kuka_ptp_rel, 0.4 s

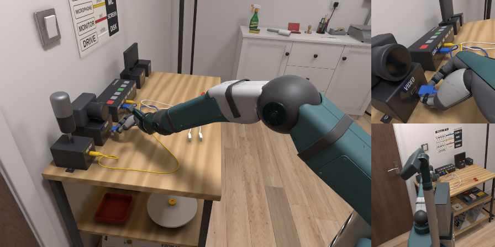R joints 90 56 71 -9 68, 103 -814 45, 56 -59 -58, -73 -68 -2, 9, tips 15 29 125, 16 61 126, 7 45 64. Torso joints 480. Base. Camera 438 -185 525, -61 -57 -55, -70 71 5

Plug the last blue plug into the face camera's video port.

PTP_REL {A1 -0.25, A2 0.52, A3 -1.01, A4 0.49, A5 0.11}
GRIP(0.2)
SET_middle({middle_x 0.0, middle_y -1.0, middle_z 1.1})
